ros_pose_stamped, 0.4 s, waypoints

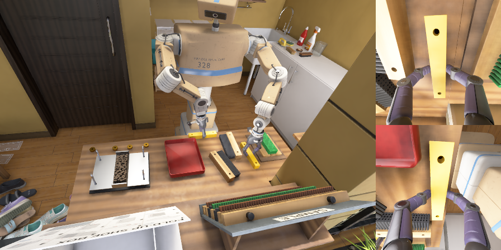R 289 -72 826, -2 20 -98, -100 0 2, 26, tips 0 -21 146, 0 21 147. L 484 165 827, 9 0 -100, -5 100 -1, 26, tips 0 22 146, 0 -21 146. Base. Camera 1096 -415 1689, -71 21 -68, 21 97 8
right_pose: {position: {x: 0.2893, y: -0.0718, z: 0.8261}, orientation: {x: -0.703, y: 0.704, z: 0.080, w: 0.063}}
right_gripper: {position: 0.0258}
right_thumb: {thumb_x: 0.0000, thumb_y: -0.0210, thumb_z: 0.1459}
right_index: {index_x: 0.0000, index_y: 0.0214, index_z: 0.1466}
left_pose: {position: {x: 0.4836, y: 0.1649, z: 0.8268}, orientation: {x: -0.025, y: 0.999, z: -0.003, w: 0.047}}
left_gripper: {position: 0.0259}
left_thumb: {thumb_x: 0.0000, thumb_y: 0.0216, thumb_z: 0.1457}
left_index: {index_x: 0.0000, index_y: -0.0209, index_z: 0.1463}
base: {forward: 0.0000, left: 0.0000, turn_left: 0.000}

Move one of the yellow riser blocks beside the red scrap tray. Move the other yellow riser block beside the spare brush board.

right_pose: {position: {x: 0.2895, y: -0.0719, z: 0.8261}, orientation: {x: -0.703, y: 0.704, z: 0.080, w: 0.063}}
right_gripper: {position: 0.0413}
right_thumb: {thumb_x: 0.0000, thumb_y: -0.0291, thumb_z: 0.1460}
right_index: {index_x: 0.0000, index_y: 0.0292, index_z: 0.1467}
left_pose: {position: {x: 0.4836, y: 0.1649, z: 0.8271}, orientation: {x: -0.025, y: 0.999, z: -0.003, w: 0.047}}
left_gripper: {position: 0.0397}
left_thumb: {thumb_x: 0.0000, thumb_y: 0.0286, thumb_z: 0.1459}
left_index: {index_x: 0.0000, index_y: -0.0278, index_z: 0.1464}
base: {forward: 0.0000, left: 0.0001, turn_left: 0.000}
